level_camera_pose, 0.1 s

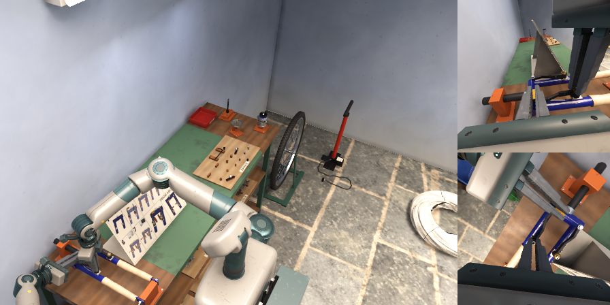R -453 1437 905, -1 100 -1, 3 1 100, 9. L -539 1446 961, 41 42 81, 89 0 -45, 8. Base. Camera 1568, 4 66 75, 100 -6 0
R387859476499600499503501600009 L365862490541542581589500455008 B500500500

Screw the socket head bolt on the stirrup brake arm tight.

R387859476500600500559500581000 L365861490541542581589500455000
